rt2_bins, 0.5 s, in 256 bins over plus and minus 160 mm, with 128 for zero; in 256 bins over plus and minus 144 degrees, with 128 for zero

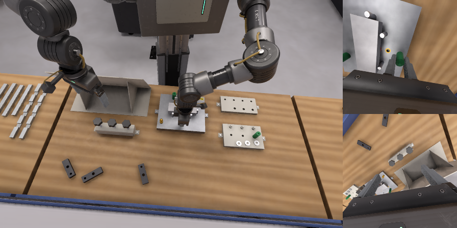R 431 -360 333, 0 0 -100, -56 -83 0, 110. L 436 -18 74, 0 0 -100, 98 -18 0, 21. Base. Camera 811 -139 857, -47 8 -88, 11 99 3

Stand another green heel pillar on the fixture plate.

0 128 128 128 128 128 128 0 128 128 118 128 128 128 176 128 128 128
